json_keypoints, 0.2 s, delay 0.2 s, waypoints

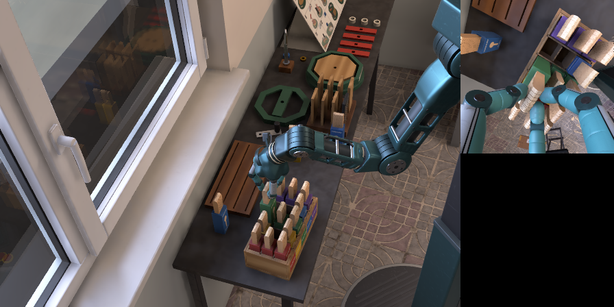R 252 420 235, 7 6 -100, -75 -66 -9, 14, tips 0 -22 153, 10 6 150, -10 6 150. Base. Camera -703 859 1527, 64 -23 -73, -42 -90 -9
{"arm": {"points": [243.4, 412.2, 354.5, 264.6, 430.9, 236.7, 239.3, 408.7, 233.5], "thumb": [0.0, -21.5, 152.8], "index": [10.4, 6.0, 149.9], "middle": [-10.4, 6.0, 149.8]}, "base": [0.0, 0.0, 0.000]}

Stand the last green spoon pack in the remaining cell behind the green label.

{"arm": {"points": [243.5, 412.6, 349.7, 259.6, 426.8, 231.2, 244.5, 413.6, 229.3], "thumb": [0.0, -6.9, 146.7], "index": [-0.2, 0.4, 143.7], "middle": [0.0, 0.5, 143.8]}}
